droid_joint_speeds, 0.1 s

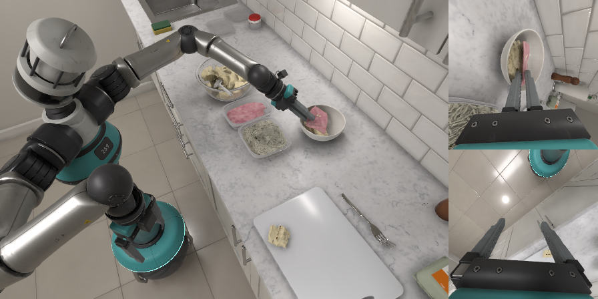R joints 119 53 -92 102 112 -106 52, 372 -208 193, 0 0 -100, 0 100 0, 80. L joints 108 57 -120 79 71 -34 -48, 628 365 80, 76 5 -64, 64 5 77, 8. Torso joints 207. Camera 658 -362 812, -27 55 -79, 93 35 -8

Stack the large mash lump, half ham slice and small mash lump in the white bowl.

[0.00, 0.00, 0.00, 0.00, 0.00, 0.00, 0.00, 0.00, 0.04, 0.00, 0.03, -0.01, 0.07, -0.05, -0.08, 0.81, 0.000]
